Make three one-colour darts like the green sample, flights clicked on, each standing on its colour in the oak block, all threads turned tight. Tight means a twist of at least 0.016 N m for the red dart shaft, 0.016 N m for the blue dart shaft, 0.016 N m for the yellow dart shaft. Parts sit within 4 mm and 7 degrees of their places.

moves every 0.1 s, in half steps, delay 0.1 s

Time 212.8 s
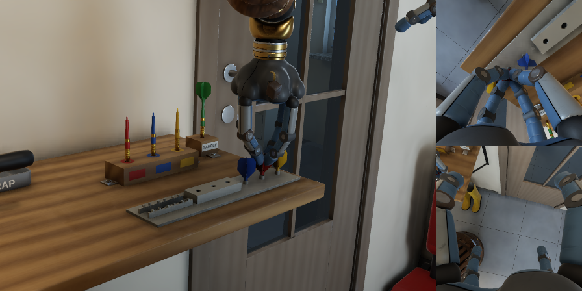C517 R609529533449577538585541533195t500390679i609500679m500609679r391500679e643499404 L522579503500600501430501429002t500511678i511500678m500489678r489500678e509488400

L494476496500496500500
L482460496500492500500
L462444495500484500500
L440430495500474500500
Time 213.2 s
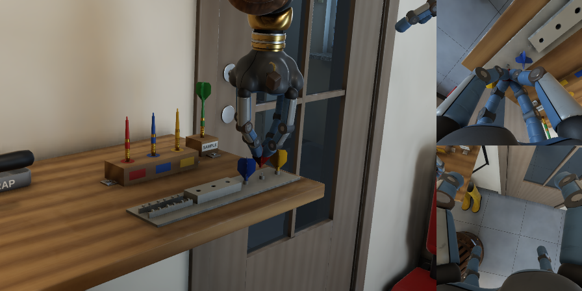C517 R609529533449577538585541533195t500390679i609500679m500609679r391500679e643499404 L520573503500600501432501427002t500511678i511500678m500489678r489500678e509488399

L422426493500468500500
L410430493498466500500
L402440493498464500500e462486505
L396448493498462500500e458482507
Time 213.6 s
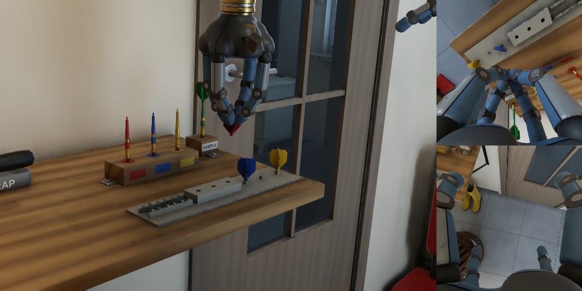C517 R609529533449577538585541533195t500390679i609500679m500609679r391500679e643499404 L504558502500600501450501413002t500511678i511500678m500489678r489500678e505488396

L390458490498462500500
L388466490500464500500
L390476490500464500500
L394490491500466500500
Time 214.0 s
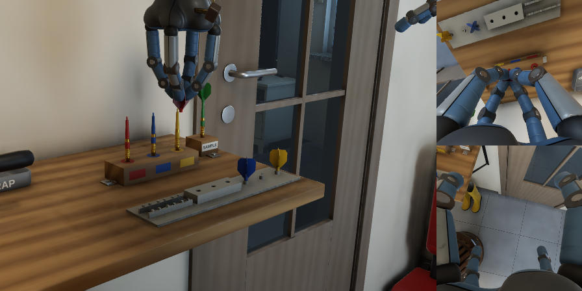C517 R609529533449577538585541533195t500390679i609500679m500609679r391500679e643499404 L480549501500600501476501403002t500511678i511500678m500489678r489500678e497485397

L412498495500472502500
L438502495500480502500
L466502496500488502500
L488500496
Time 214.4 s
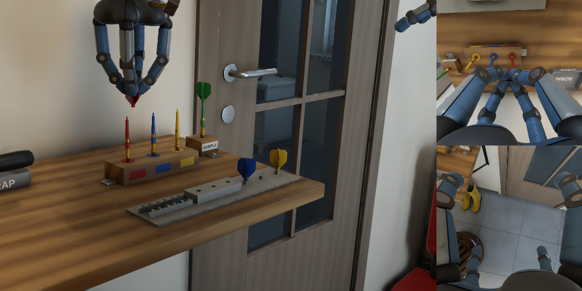C517 R609529533449577538585540533195t500390679i609500679m500609679r391500679e643499404 L461548500501600500498500400002t500511678i511500678m500489678r489500678e490481399

hold
hold
hold
hold
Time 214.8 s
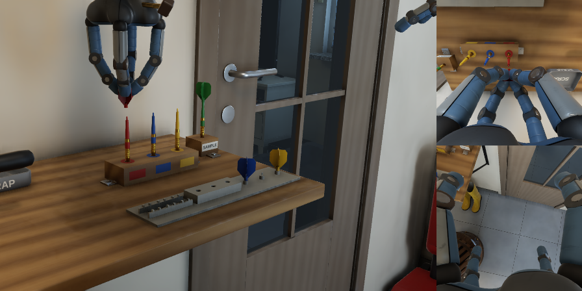C517 R609529533449577538585540533195t500390679i609500679m500609679r391500679e643499404 L459548499500600500500500400002t500511678i511500678m500489678r489500678e490481399

L502504498
L504510498498500500500
L504514498498500498500
L504514498
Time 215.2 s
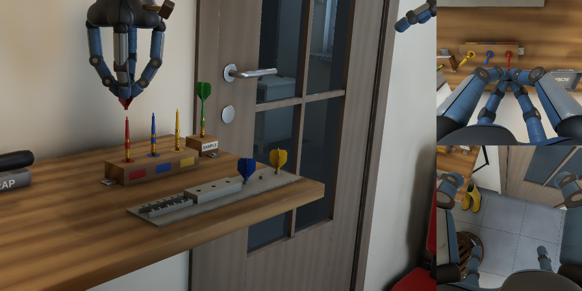C517 R609529533449577538585540533195t500390679i609500679m500609679r391500679e643499404 L459550499500600500500500400002t500511678i511500678m500489678r489500678e490481399

L502512496
L502510496
L502506498
L502506498
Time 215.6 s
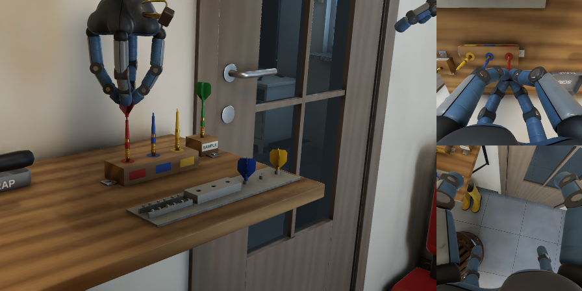C517 R609529533449577538585540533195t500390679i609500679m500609679r391500679e643499404 L459553499501600500500500400002t500511678i511500678m500489678r489500678e490481400

hold
L502504498498500500500
hold
hold
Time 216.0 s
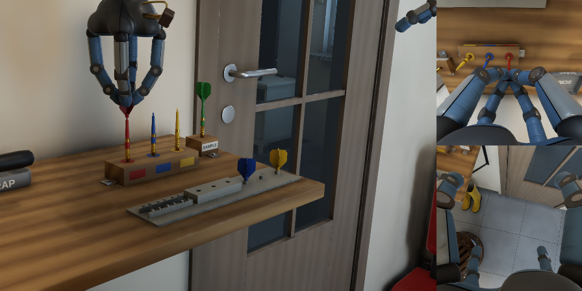C517 R609529533449577538585540533195t500390679i609500679m500609679r391500679e643499404 L459553499501600499500499400002t500511678i511500678m500489678r489500678e490481400

L502506496
L502508494502500500500
L502512494
L504516494
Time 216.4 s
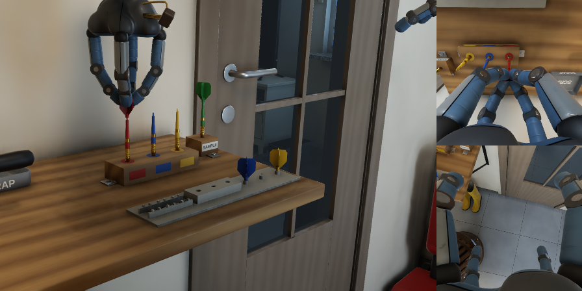C517 R609529533449577538585540533195t500390679i609500679m500609679r391500679e643499404 L459553499501600500500500400002t500511678i511500678m500489678r489500678e490481400

L504522494500500502500
L504526494
L504528494
L502526496
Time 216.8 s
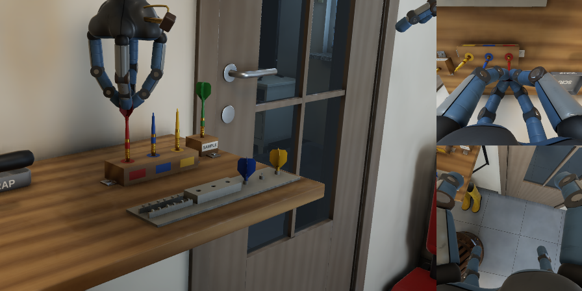C517 R609529533449577538585541533195t500390679i609500679m500609679r391500679e643499404 L459554499499600500500500400002t500511678i511500677m500489678r489500677e491482399

hold
hold
L504526494
hold
hold
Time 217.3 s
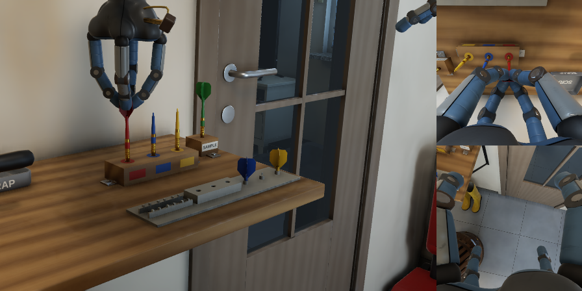C517 R609529533449577538585541533195t500390679i609500679m500609679r391500679e643499405 L459554499499600501500501400001t500511678i511500677m500489678r489500677e491481400

L504522494
L504516494
L504508494
L502500494
L502494496e492496500
L502492496
